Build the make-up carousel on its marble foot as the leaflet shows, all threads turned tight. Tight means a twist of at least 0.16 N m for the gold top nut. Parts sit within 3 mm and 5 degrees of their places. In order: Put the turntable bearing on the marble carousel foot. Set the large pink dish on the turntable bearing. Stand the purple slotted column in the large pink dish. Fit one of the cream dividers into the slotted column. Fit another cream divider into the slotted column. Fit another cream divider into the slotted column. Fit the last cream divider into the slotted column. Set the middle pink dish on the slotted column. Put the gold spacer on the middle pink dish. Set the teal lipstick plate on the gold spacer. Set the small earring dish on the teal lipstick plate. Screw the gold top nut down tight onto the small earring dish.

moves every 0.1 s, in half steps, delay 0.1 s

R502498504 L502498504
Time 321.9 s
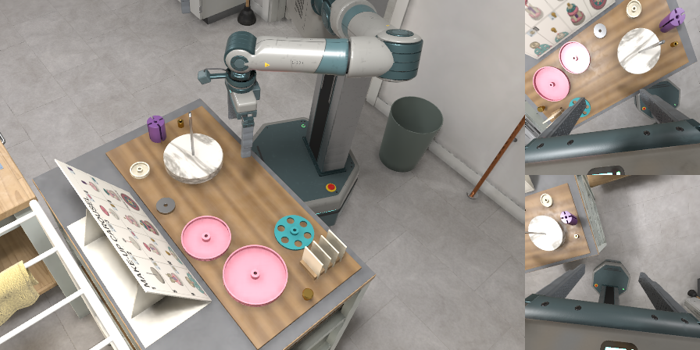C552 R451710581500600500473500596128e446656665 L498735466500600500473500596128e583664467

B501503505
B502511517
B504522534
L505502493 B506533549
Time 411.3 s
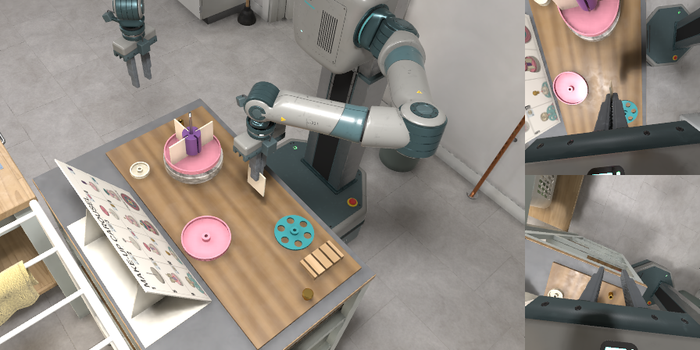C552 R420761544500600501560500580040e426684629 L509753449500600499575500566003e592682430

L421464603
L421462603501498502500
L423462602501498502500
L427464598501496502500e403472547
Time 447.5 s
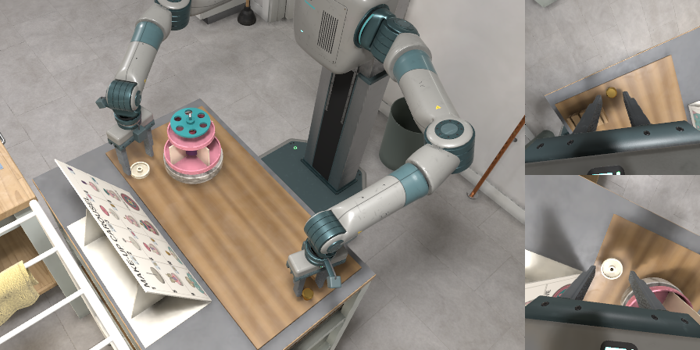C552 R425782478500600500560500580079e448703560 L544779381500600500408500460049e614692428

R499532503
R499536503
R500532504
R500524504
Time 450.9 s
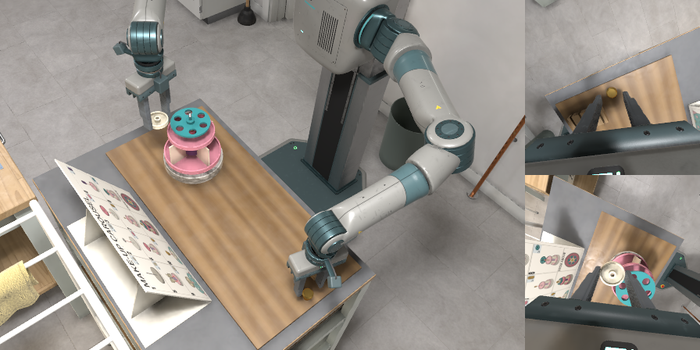C552 R445739483499600500560501580057e447674569 L545779381500600500408500460049e614692428

R554470517
R528484510
R513492507
hold
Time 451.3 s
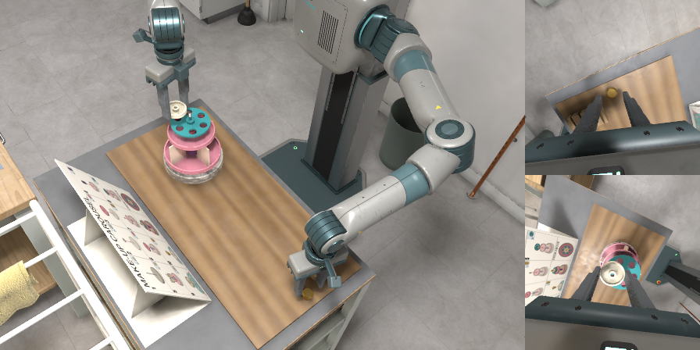C552 R455733486500600500560500580057e447669571 L545779381500600500408500460049e614692428

hold
hold
hold
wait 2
R506500508 L503508501
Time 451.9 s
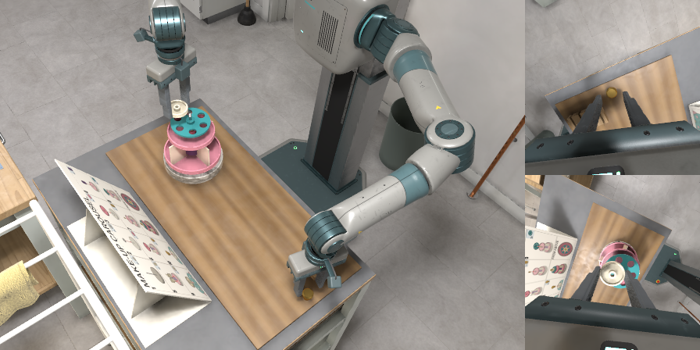C552 R456733486500600500560500580057e447669571 L545779381500600500408500460049e614692428

R516502512 L506520499
R530502518 L506534499
R538504521 L504540500
R538506521 L504536503
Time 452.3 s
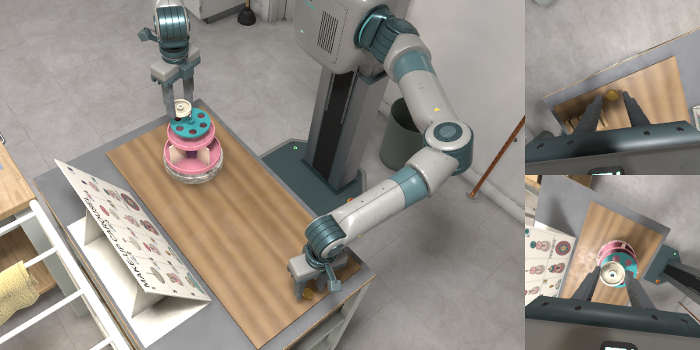C552 R459733488500600500560500580057e447669572 L545783380500600500408500460049e614693428

R530510518 L501526502e486510499
R517514511 L502514504e491504500
R506520508 L500506504e491502500
R500524504 L500502504e494502501
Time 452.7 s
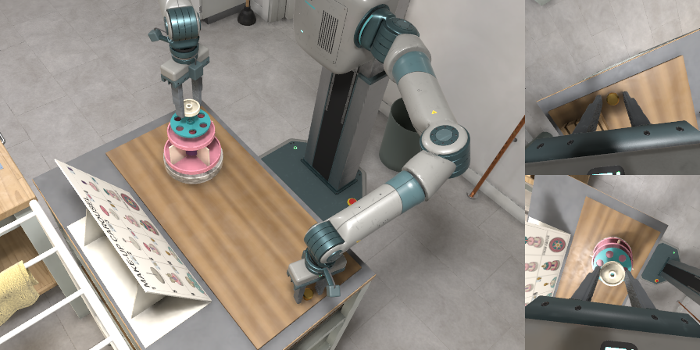C552 R464735490500600500560500580057e446669573 L545788380500600500408500460049e613695427

R500526504 L501500502500500500460
R502530504 L501498502500500500460
R502532504498500501500 L501496502500500500460
R502530504 L502496504500500500472
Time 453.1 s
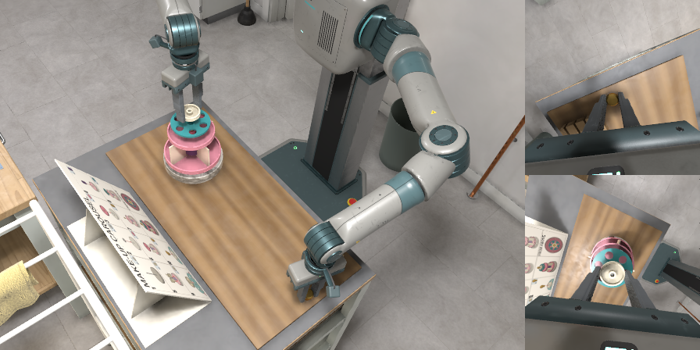C552 R464741490500600501560500580057e445671573 L545789380500600500408500460028e612695427

R499524503
hold
hold
hold
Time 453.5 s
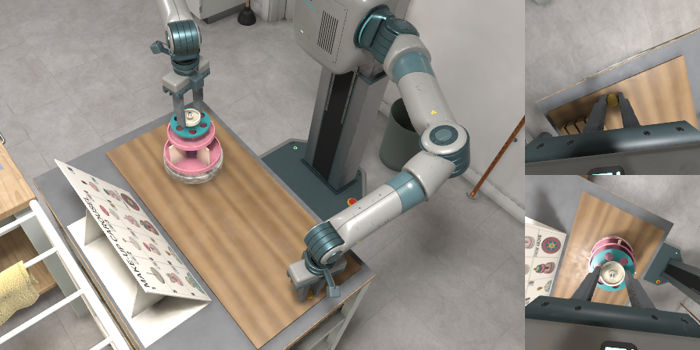C552 R464744490500600500560500580057e444674573 L546789380500600500408500460028e612695427

R500500504500500500517 L498486505
L496472509
R500492504 L483450527
R497482506 L467434549
R483472518 L448426573
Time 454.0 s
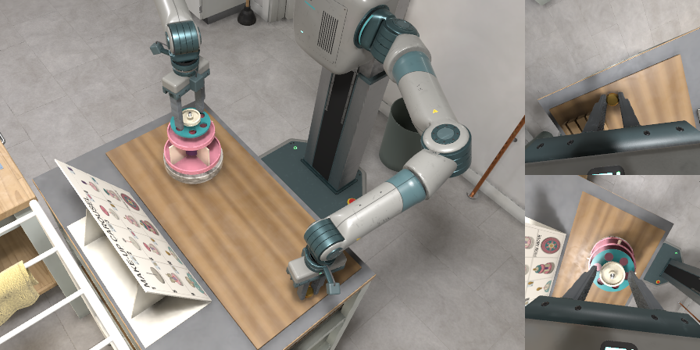C552 R463745490500600500560500580074e444674573 L545785381500600500408500460028e613694427

R463472533 L435430591e475460504
R437488552 L427438602e463460504
R418510564 L423442607e457462505
R406530575e457522573 L423446607e453466505
